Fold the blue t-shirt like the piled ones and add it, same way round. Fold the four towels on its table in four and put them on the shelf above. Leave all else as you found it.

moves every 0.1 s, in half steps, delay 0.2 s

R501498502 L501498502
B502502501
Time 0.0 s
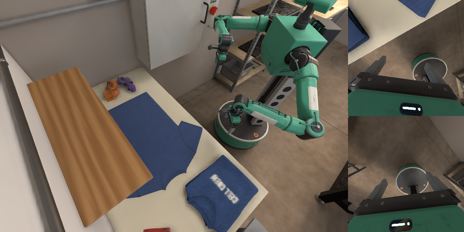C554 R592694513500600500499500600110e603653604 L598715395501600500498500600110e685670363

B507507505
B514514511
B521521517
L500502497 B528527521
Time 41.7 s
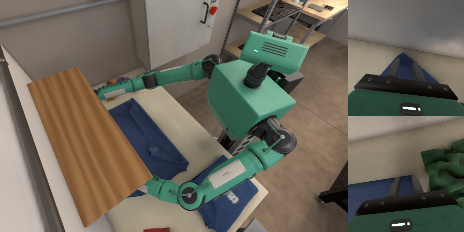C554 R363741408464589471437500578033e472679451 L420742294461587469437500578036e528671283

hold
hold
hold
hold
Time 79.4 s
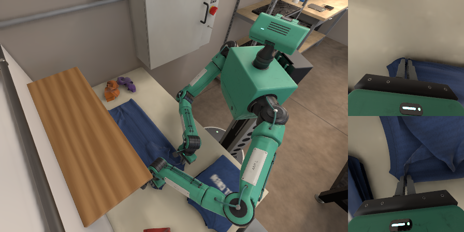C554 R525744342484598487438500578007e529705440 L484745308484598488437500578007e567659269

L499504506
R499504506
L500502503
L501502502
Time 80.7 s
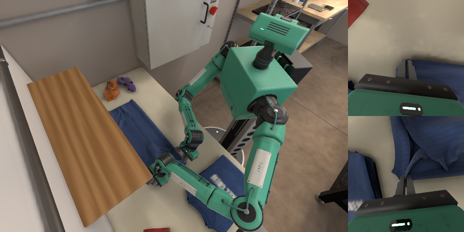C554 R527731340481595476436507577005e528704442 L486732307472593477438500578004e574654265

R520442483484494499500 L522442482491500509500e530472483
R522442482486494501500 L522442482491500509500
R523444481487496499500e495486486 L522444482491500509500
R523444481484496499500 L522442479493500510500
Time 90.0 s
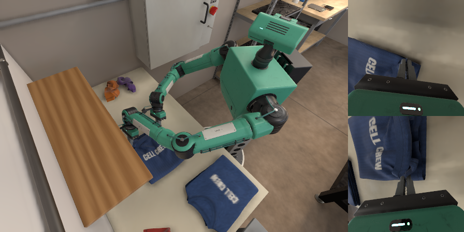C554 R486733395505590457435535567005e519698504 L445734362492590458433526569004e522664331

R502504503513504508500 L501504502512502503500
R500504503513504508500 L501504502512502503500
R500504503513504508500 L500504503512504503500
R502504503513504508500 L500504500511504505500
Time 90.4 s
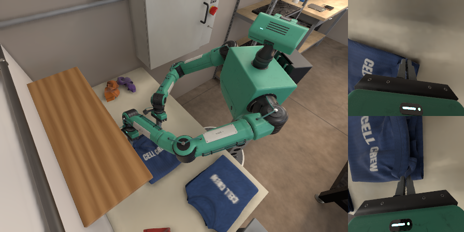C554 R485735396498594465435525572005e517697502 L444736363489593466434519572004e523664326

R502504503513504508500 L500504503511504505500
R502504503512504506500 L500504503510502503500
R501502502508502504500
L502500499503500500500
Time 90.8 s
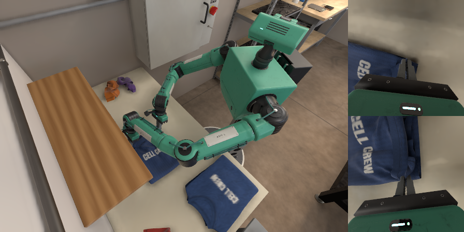C554 R485736397492596474436515575005e516696499 L444737363486595474435511575004e525665323

L503498500
hold
hold
hold
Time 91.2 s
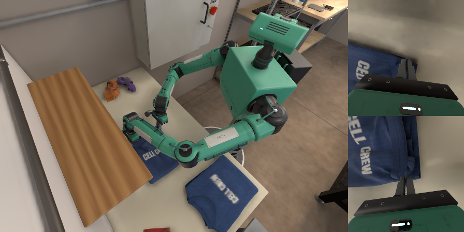C554 R485736397491597476436513576005e515696499 L444737363486596475435510575004e525665322

R503500500
L503500500
R503500500
hold
L503498500
hold
R503500500500500500511 L503498500500502500513
hold
L502498499500500500500
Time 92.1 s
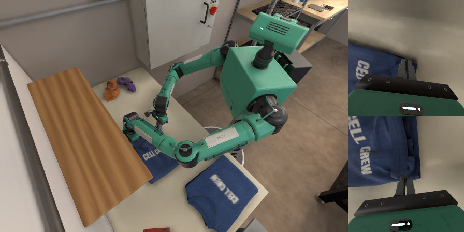C554 R485736397491597476436513576007e515696499 L444737363486596475435510575004e525665322

L502498499500498500497
L503498500500500500492
L503498500500500500505
L503498500500500500507
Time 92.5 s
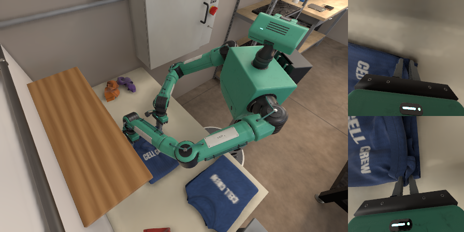C554 R486736397492597476436514576016e516696499 L444737363486596475435510575009e525666322

hold
hold
hold
hold
hold
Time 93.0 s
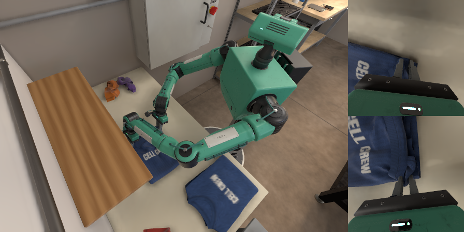C554 R486736397492597476436514576016e516696499 L444737363486596475435510576016e525666322

R498500501505502504500 L500500503505502504500
R494502502511502509500 L497504507510504507500
R492504503515502511500 L497504507513504508500
R492504506515504511500 L496504508513504508500
R491502509515504511500e487486485 L493502510513504508500
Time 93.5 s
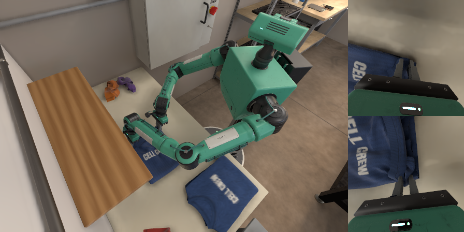C554 R484737397486598482437505577016e514695497 L443738365482596481437503577016e526667320

R489502513514504509500 L492502513513504508500
R488502518510502507500 L488502518512504506500
R485502521507502507500 L486504522509504506500
R483502524505502504500 L483502524505502504500
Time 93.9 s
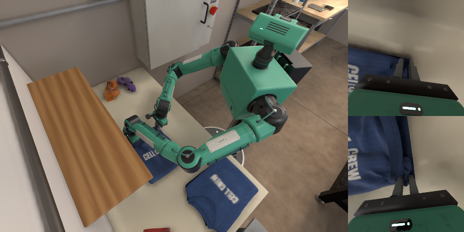C554 R482738400479598492439493579016e512693495 L441739367476597491439493579016e528669318

R482502526504502502500 L482502523504500505500
R482502526505502504500 L483500524e489498530
R485502523 L485500523502502503500e489498530
R485502523502500503500 L483498524505502504500e489502530
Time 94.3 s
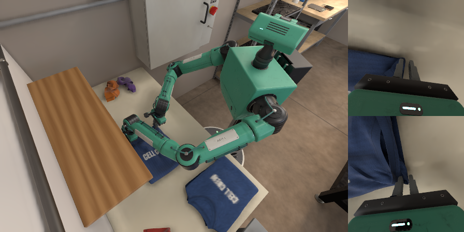C554 R478739404477597496440489579016e512692497 L438740372474596494440489579016e527670321

R483500524502500503500 L485502523
R483500524504500502500 L485500523501500504500
R482500523 L484498526501502504500
R484500522502502503500 L485500523501502504500
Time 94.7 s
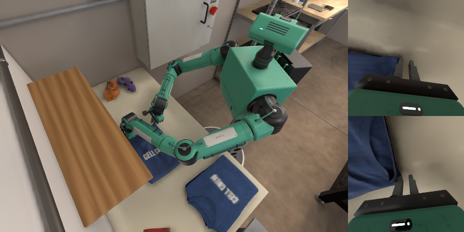C554 R474739410475597498440486579016e512691500 L434740377472596496441486579016e525670326

R485500523502502503500 L485498523501500504500
R485498523 L485496523500500507500
R485494523501500502500 L485494523499502508500
R491488521500500503500 L488488518497502510500
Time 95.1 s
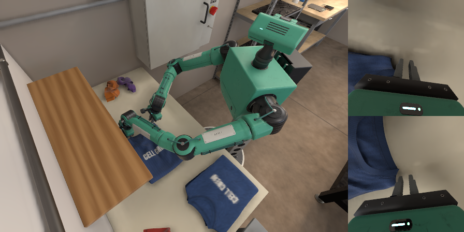C554 R470740415474596500441484579016e512690504 L429741383468595497442483580016e523670334

R497482520500500503500 L493480517499500508500
R501476519500500503500 L498474514497500507500
R503472515 L500474510497500507500
R505472514498500501500 L500474507497500507500
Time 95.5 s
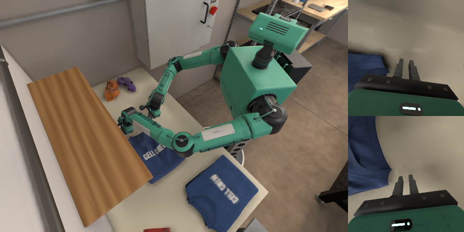C554 R468736420472596500441483579016e513688508 L427737387463593495444482581016e522669336

R505472511e498486514 L502472506
R508472511500500503500e497484512 L505470506498502504500
R509474509 L504472505499502506500
R508486504 L504484502
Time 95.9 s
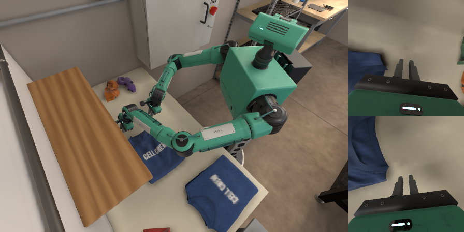C554 R469731422471596499441483579016e513686511 L427733388460591494444481581016e522667335

hold
hold
R502498499
hold
hold
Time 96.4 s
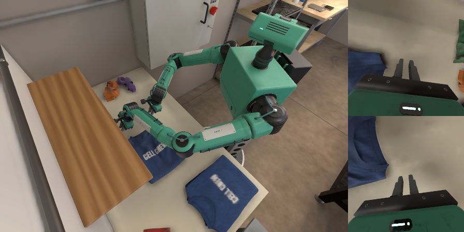C554 R470729423471596499442483579016e513684512 L427730389458591494445480581016e522666334

R502496499
hold
R502496499
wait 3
R526492464498500497500 L527492466496498498500e505490466
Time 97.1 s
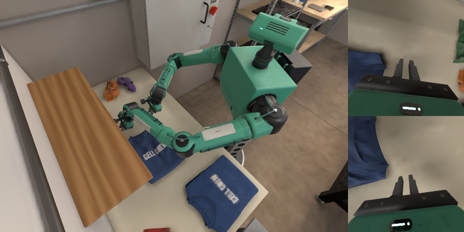C554 R470729423471596499442483579016e513684512 L427730389458591494445480581016e522666334

R550486429495498494500 L551486431492496496500e515486428
R562484411495498494500 L562484411491496494500e522488415
R558488416495498494500 L562488416493496493500e525492422
R557492419495498494500 L560490419493496493500e529490425
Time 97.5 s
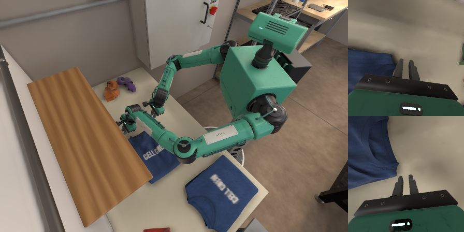C554 R478727411474596496440487579016e511686504 L435728378461591489443485581016e525664321

R559494421495498494500 L561492421493496493500e532490428
R560494419495498494500 L562494418493494493500
R563496420494500492508 L564496417493494493508
R561498421493500493500 L563500420495496489500
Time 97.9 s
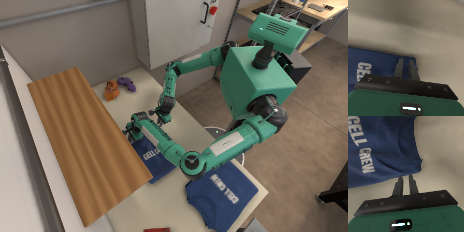C554 R490726394479597493439492579016e509690489 L448727361465592483440492580016e532662304

R561500421494498495509 L563500420498498487509e543490437
R563502423495498494500 L563502420501498484500
R563506423495498494508 L561504421502498486508
R561508424494498495500e514510431 L561508421502498486500
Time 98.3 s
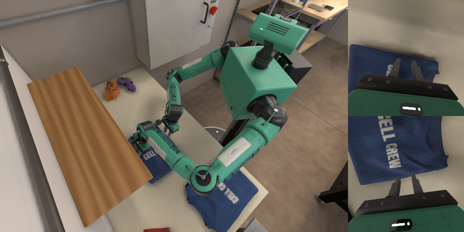C554 R503726377484598489438499578031e511694473 L461727343473594481438499578031e542660290

R563510423494498495507 L561510421499498486507
R561512424495498494500 L561510424499498486500
R562516426495498494507 L561512427501498487507e550490457
R561516427494500495500 L559514425501496487500
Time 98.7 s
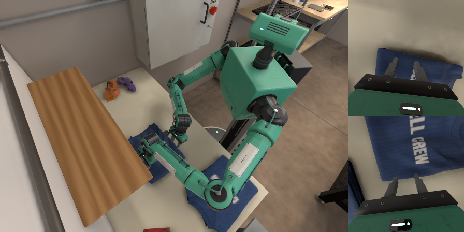C554 R515728362488598486437503578046e514696462 L473729328482597481437503578046e551659281

R557516432494500495500 L557514432501498487500
R535510460 L537508459501498492500
R513502488 L512502486
L501498504499500498500
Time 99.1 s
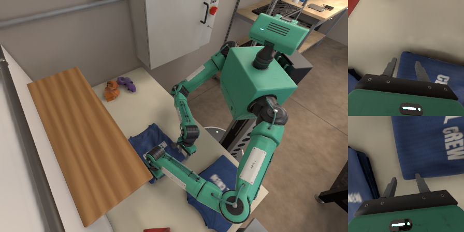C554 R527732346492598483437508577053e521699446 L485733312491598482436508577053e564658271

L501498504
hold
hold
hold
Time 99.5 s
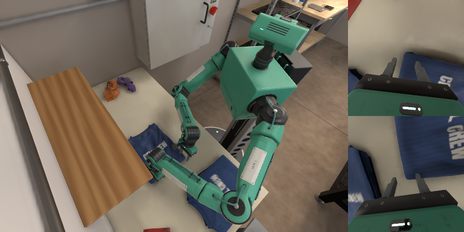C554 R527732346492598482437509577053e521699446 L485733313492598482436509577053e564658271

R502500503
hold
hold
hold
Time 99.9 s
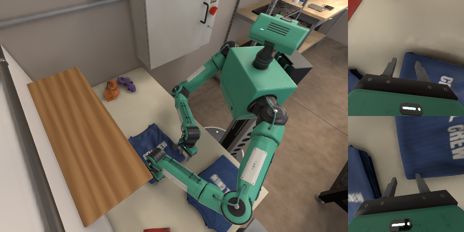C554 R527733346492598482437509577053e522699446 L485733312492598482436509577053e564658271

R490506507512500506500 L495508504512502506500
R482514513521502512500 L488518504523504511500
R484520509521504512500 L488524501523504511500
R490524507516502508500 L494524502517504510500
R495526506509500506500 L496526505509502506500
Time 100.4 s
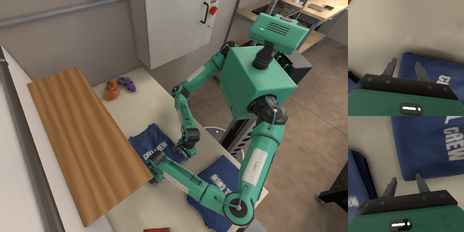C554 R525734347488599490437500578053e521697443 L484735313488599490437500578053e567659270

R498524504504500502500 L500526503
R500514503 L500514503
R501504502
hold
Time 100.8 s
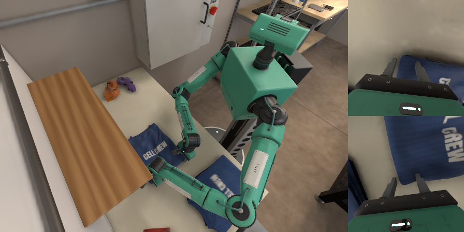C554 R523740348484599498438491578053e522697441 L483742313484599498439491578053e569663269

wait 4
R500498503
hold
hold
hold
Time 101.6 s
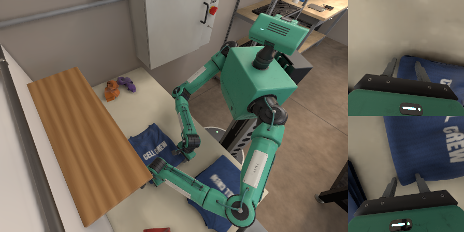C554 R523741348484599498438491578053e522697441 L483742313484599498439491578053e569663269

R501500502 L500498503
R501502502 L500500503
L500502503
R500502503 L501504502
L501504502
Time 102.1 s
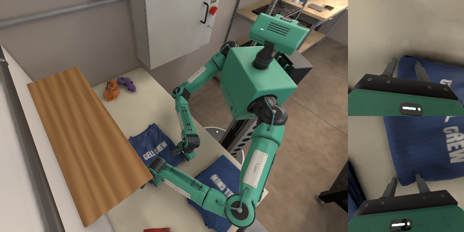C554 R523741348484599498438491578053e522697441 L482742313484599498439491578053e569663269

R501502502 L501504502
R501502502 L500502503
L501502502
L501502502
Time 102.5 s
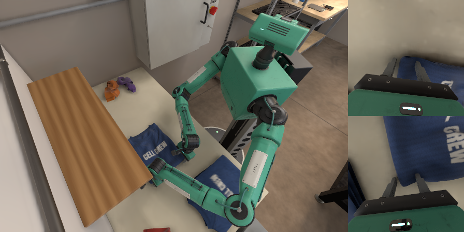C554 R523742348484599498438491578053e523698441 L482743313484599498439491578053e569663270

R501502502 L501502502
hold
R501502502 L501502502
R500500503500500500493 L500502503500500500494
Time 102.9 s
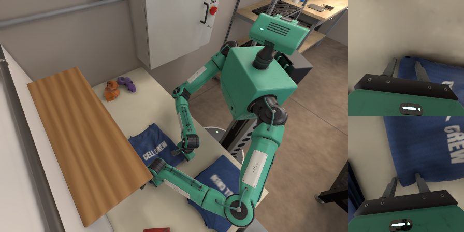C554 R523742348484599498438491578053e523698441 L482744313484599498439491578053e569664270

R499500506 L499500506
R499498506498500501493 L499500506499500498493
R499500506 L499500506
R499502506500500500490 L498500504500500500490
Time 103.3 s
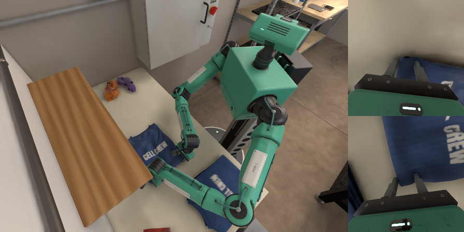C554 R523742349483599498438491578040e522698442 L482744314484599499439491579040e568664270

R497502507500500500490 L498500504500500500490
R496502505499500498494 L500502503498500501494
R496502505 L498502504
R497502507500500500491 L498504504499500498492
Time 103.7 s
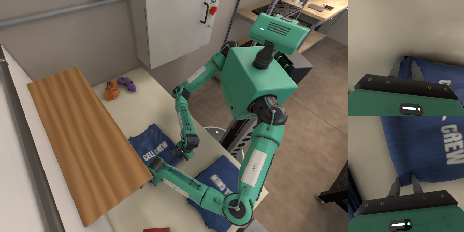C554 R522743349483599498438491578026e522698443 L481744315483599499439491579025e568664271

R497502507 L499502506
R496504505500500500491 L499502506500500500490
R496504505 L497502507500500500490
R497504507500500500493 L498504504
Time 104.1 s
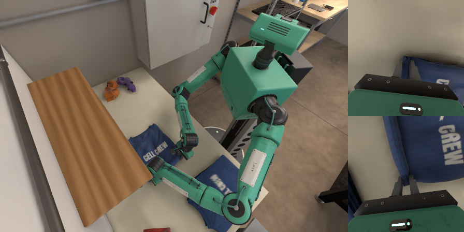C554 R521742350483599498438491578014e522698443 L480744315483599499439491579013e567664271

R496504508 L497504507
R496504508500502500495 L497502507498500501494
R496502508500502500495 L497502507
R497504507500500500495 L499504506500500500495
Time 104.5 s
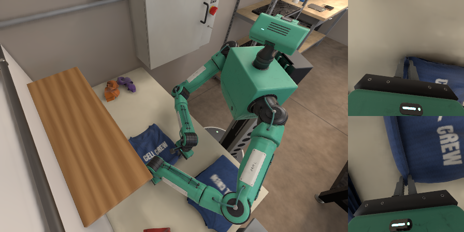C554 R521742351483599498438491578010e521698444 L480744316483599498439491579010e566664272

L500502503500500500495
L500502503500500500495
hold
hold
hold
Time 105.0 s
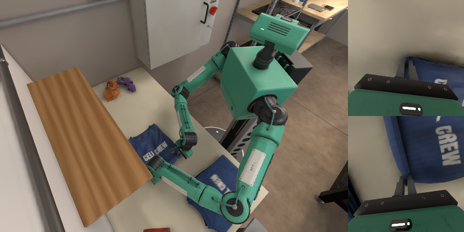C554 R520742351483599498438491578009e521698445 L479744316483599499439491578010e566665272

R500480507503500500500 L500480507501500502500
R498458511507500503500 L497458512505498504500
R498444511508498504500 L496444515506498505500
R499442513508496504500e476456490 L497440517505498506500
R498444518506496505500e463442497 L498440518505496506500
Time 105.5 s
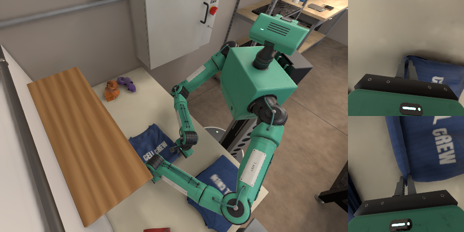C554 R520737353482598501438488578009e519695444 L479738318482598501438488578009e567663271

R495446524506496505500e459436505 L497442520505494504500
R493448527505494504500e461438508 L498448521505494504500
R491448529505494504500e464436511 L496448522506496505500
R491450531506496505500e465432513 L498450521506496505500
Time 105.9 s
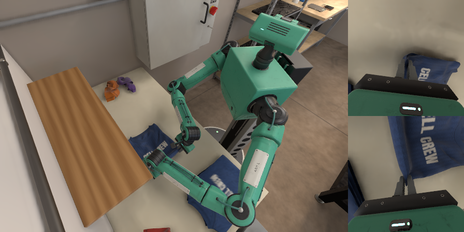C554 R519725356478597504436482575008e511682445 L478726321478598504436483575009e567659269

R491450531506496505500e468432513 L499450523505496504500
R489452533505494504500e470432517 L499452523504494505500
R489452535505494504500e472430520 L499452523505494506500
R487452537505494504500e475426520 L502452523506494505500
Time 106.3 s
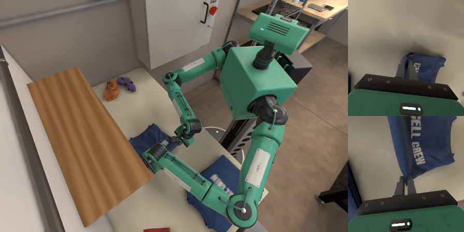C554 R516715362474596507434477572008e504668448 L477716326475597507435478572009e567656269

R487454534506494505500e478424521 L501452522506494505500
R486454535507490507500e483422517 L501452522506490505500
R484456536509488506500e485422523 L504456522507488507500
R484456539509486506500e487420527 L505456524507486507500
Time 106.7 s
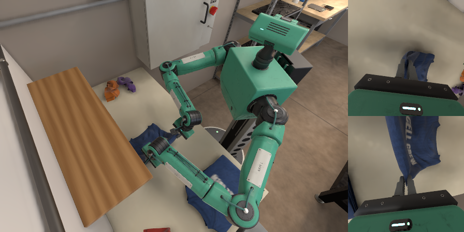C554 R513705369470595509432472568008e499652452 L477706330470595509432472568009e567654269

R484456539507486507500e492436526 L504456522507486507500e499488498
R484458539507486507500e493440532 L504456522507486507500
R481458538507486507500e496432532 L504458522507486507500
R479462540509486506500e497442534 L505460524507486507500
